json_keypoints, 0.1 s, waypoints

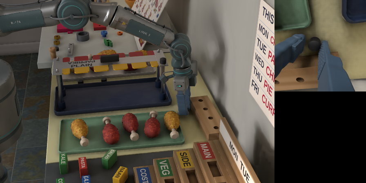R 741 -335 17, 9 -8 -99, 64 77 0, 30. Camera 77 -1534 912, 31 80 -52, 93 -38 -2
{"arm": {"points": [730.1, -326.0, 135.8, 724.8, -354.3, 16.7, 756.9, -315.8, 16.6]}}

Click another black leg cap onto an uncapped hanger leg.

{"arm": {"points": [730.4, -327.1, 135.8, 734.7, -343.0, 16.5, 747.5, -327.5, 16.6]}}
